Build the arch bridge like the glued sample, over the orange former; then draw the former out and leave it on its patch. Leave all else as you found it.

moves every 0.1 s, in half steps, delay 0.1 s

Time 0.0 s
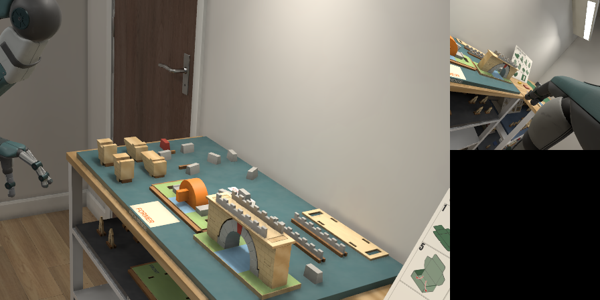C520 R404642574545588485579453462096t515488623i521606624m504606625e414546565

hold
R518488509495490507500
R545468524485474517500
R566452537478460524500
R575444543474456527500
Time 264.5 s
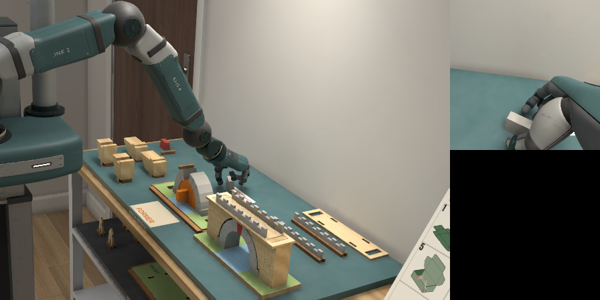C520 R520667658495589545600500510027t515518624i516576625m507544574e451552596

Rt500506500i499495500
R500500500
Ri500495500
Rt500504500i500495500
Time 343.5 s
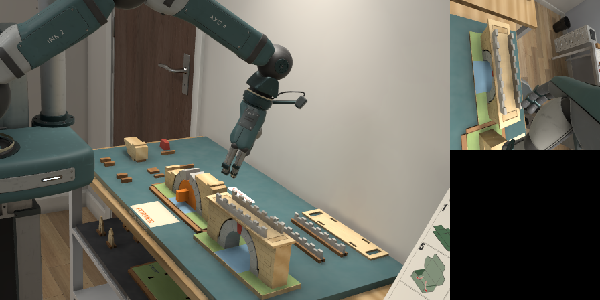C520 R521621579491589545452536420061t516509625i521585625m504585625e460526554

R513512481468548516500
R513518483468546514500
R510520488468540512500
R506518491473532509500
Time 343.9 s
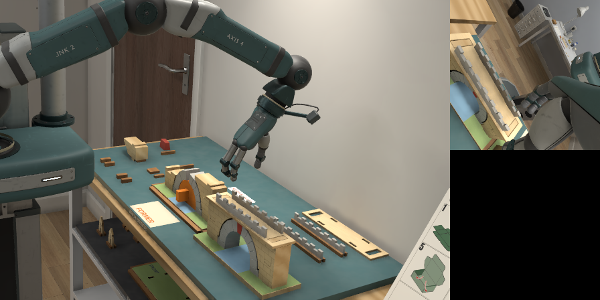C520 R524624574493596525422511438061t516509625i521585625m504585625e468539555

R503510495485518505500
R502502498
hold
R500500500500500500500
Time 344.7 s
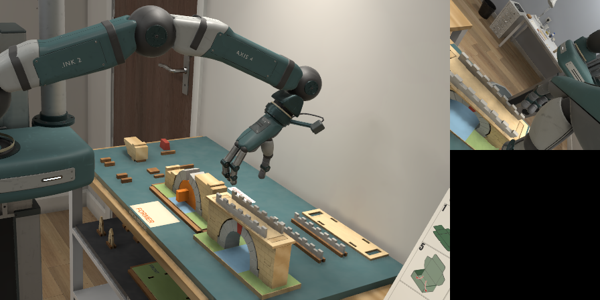C520 R525626572492599514413500450061t516509625i521585625m504585625e471548556

B482500500
B475500500
B468500500
B461500500
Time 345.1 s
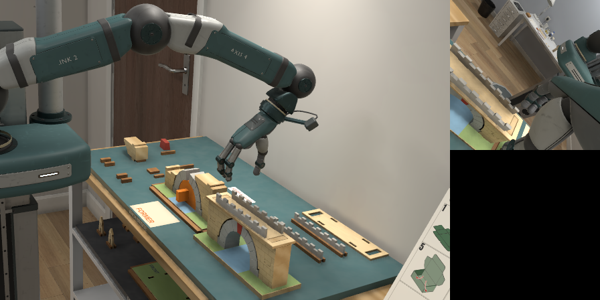C520 R522626578492599514413500450061t516509625i521585625m504585625e468548562

B455500500
B450500500
B445500501
B440500501
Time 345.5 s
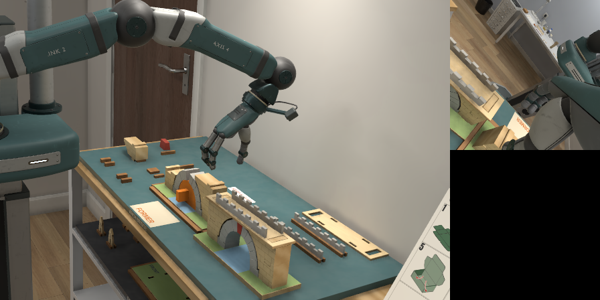C520 R512626595492599514413500450061t516509625i521585625m504585625e458548579

B437500500
B433500500
B431500500
B430500500
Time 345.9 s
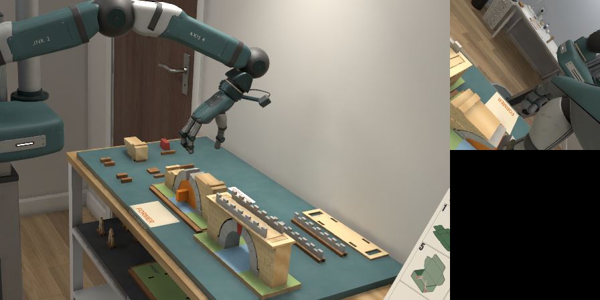C520 R498626619492599514414500450061t516509625i521585625m504585625e444548603

B429500501
B428500501
B429500500
B431500500
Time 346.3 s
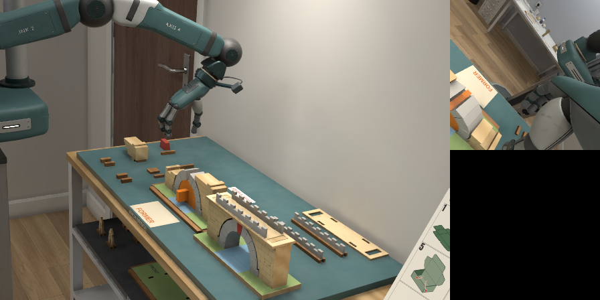C520 R482626646492599514414500450061t516509625i521585625m504585625e428548630

R500500498 B433500500
B436500500
B440500501
B444500501
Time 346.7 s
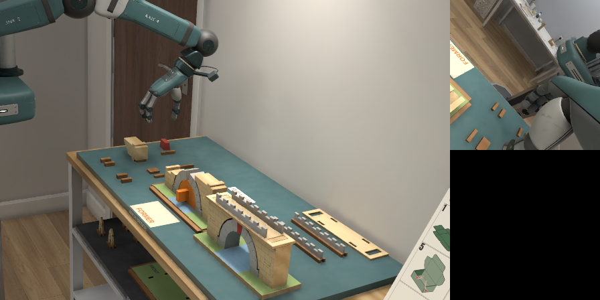C520 R467626672492599514414500450061t516509625i521585625m504585625e413548655

B449500500
B454500500
B461500500
B467500500
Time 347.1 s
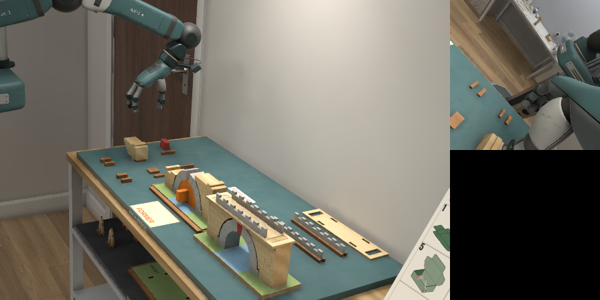C520 R457626689492599514414500450061t516509625i521585625m504585625e402548675

B474500500
B481500500
B488500500
hold
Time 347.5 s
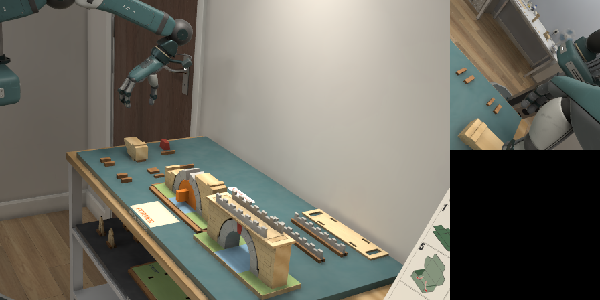C520 R449626702492599514414500450061t516509625i521585625m504585625e396548685

hold
hold
R502532498 B500500500
R501566496
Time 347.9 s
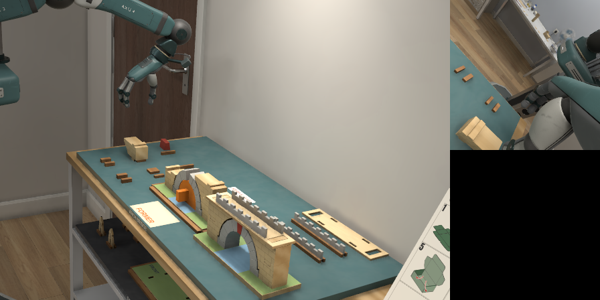C520 R449626703492599514414500450061t516509625i521585625m504585625e395548686

R503586493
R503586493500500500500
R501576496
R500558498
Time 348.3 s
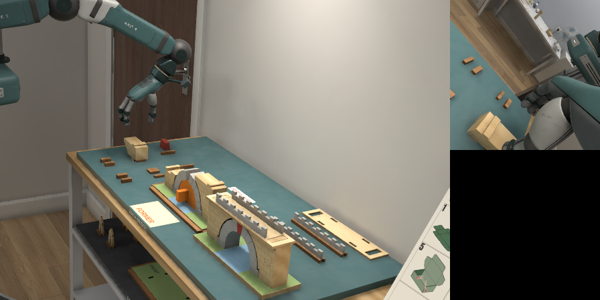C520 R450643702491599514413500450061t516509625i521585625m504584625e398557687

R498532500500500500500
R500510500
hold
hold
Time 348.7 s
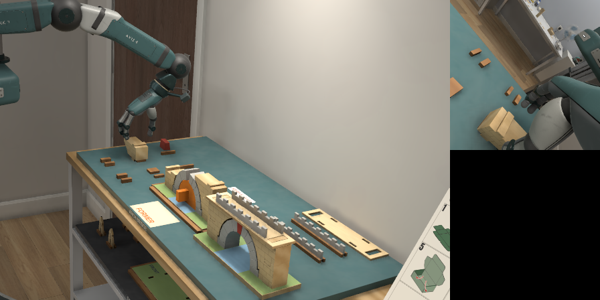C520 R450651701491599514413499450061t516509625i521585625m504584625e399563687

hold
hold
R498498502
hold
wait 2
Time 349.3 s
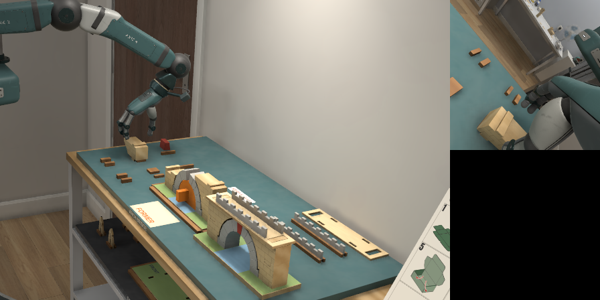C520 R450651702491599514413500450061t516509625i521585625m504584625e399563687

R498524500
R496546503
R498546502500498500500
R498534502
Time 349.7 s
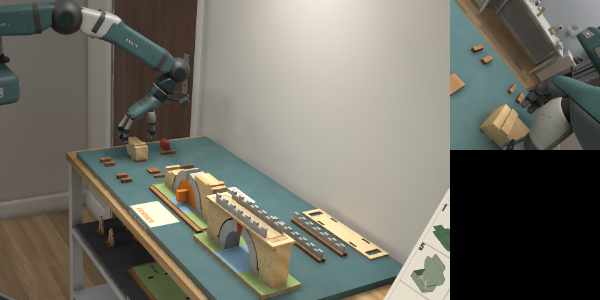C520 R449656702491599514414499450061t516509625i521585625m504584625e400566687

R498524500
R500516500t500504500i500495500m500495501
R500510500
Ri500495500m500495500
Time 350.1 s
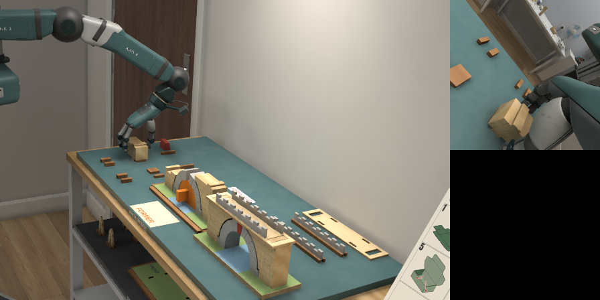C520 R449662702491599514414500449060t516509625i521584626m504584625e400571688

Rt499504500i500495500m500494500
Ri500495500m500494500
Rt500503500i500495500m500495500
Rt500504500i500495500m500494500
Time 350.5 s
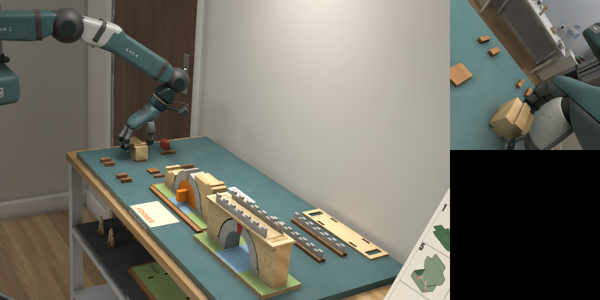C520 R449662702491599514414500449048t515514625i521577626m504576626e400571688

Rt500505500i500495500m500494500
Ri500494500m500494500
Rt500506500i500494500m500494500
Rt500501500i500494500m500500499
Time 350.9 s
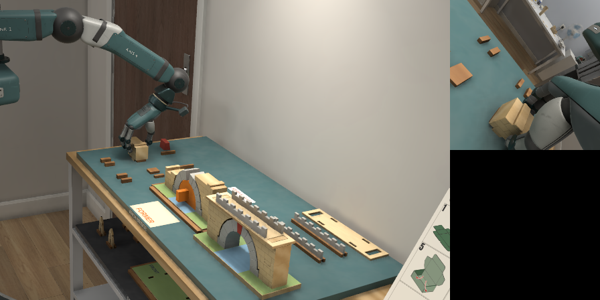C520 R449662702491599514414500449038t515518625i521571626m504570626e400571688

Rt500505499i500498499m500498499
Rt501511498i500496499m500497499
Rt501516497i500493498m500495499
hold
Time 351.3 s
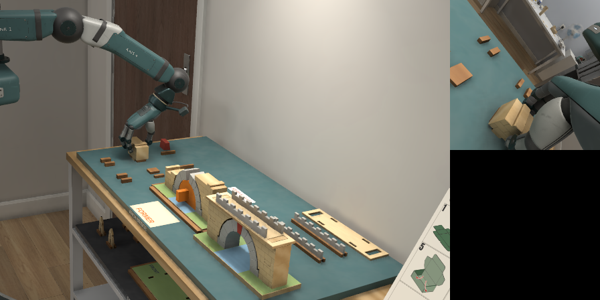C520 R449662702491599514414500449037t515517625i521569626m504570625e400571688

Rt501515497i500490498m500493498
R500498500
R500486500502498498500
R500474498508494497500
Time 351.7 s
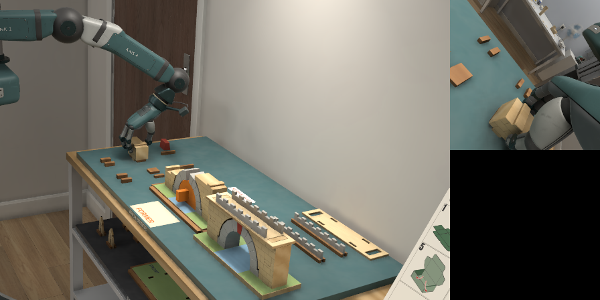C520 R449662702491599514414500449035t515519625i522569626m504569626e400571688

R497474496519480494500
R499480494531464490500
R499484494536456485500
R499486496536454483500
